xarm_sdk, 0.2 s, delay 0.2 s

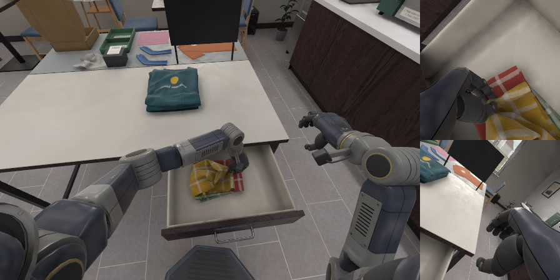R 469 -254 1021, 40 7 -91, 90 15 40, 52, tips 15 13 124, 21 80 126, 4 80 125, -13 81 122, -27 83 109. L 484 -57 734, -9 40 -91, -21 89 41, 0, tips 16 -44 123, 21 -58 125, 4 -56 124, -12 -52 122, -27 -54 109. Base. Head 5 52. Camera 108 5 1431, 61 5 -79, 9 -100 0
right.set_servo_cartesian([468.9, -254.5, 1020.9, 156.1, -0.1, 99.6])
right.set_gripper_position(458)
right.move_thumb(14.9, 13.5, 124.4)
right.move_index(20.8, 80.0, 125.8)
right.move_middle(3.9, 80.3, 125.3)
right.move_ring(-12.7, 80.8, 121.5)
right.move_little(-27.5, 83.1, 109.4)
left.set_servo_cartesian([483.6, -56.6, 734.3, 156.0, 0.0, -166.9])
left.set_gripper_position(0)
left.move_thumb(15.8, -43.5, 122.7)
left.move_index(21.4, -57.5, 125.4)
left.move_middle(3.5, -55.6, 124.1)
left.move_ring(-12.4, -51.7, 121.7)
left.move_little(-27.3, -53.5, 109.2)
base.move(0.0, 0.0, 0.0)
head.move(5.0, 51.9)

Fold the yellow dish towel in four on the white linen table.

right.set_servo_cartesian([468.9, -254.6, 1020.8, 156.1, -0.1, 99.6])
right.set_gripper_position(459)
right.move_thumb(15.0, 13.2, 124.4)
right.move_index(20.9, 80.5, 126.0)
right.move_middle(3.8, 80.7, 125.2)
right.move_ring(-12.8, 80.6, 121.5)
right.move_little(-27.5, 83.8, 109.4)
left.set_servo_cartesian([483.7, -60.7, 733.2, 156.0, 0.0, -166.9])
left.move_thumb(17.5, -59.4, 115.7)
left.move_index(20.4, -46.1, 121.2)
left.move_middle(4.1, -51.8, 122.7)
left.move_ring(-12.4, -51.6, 121.8)
base.move(0.0, 0.2, 0.0)
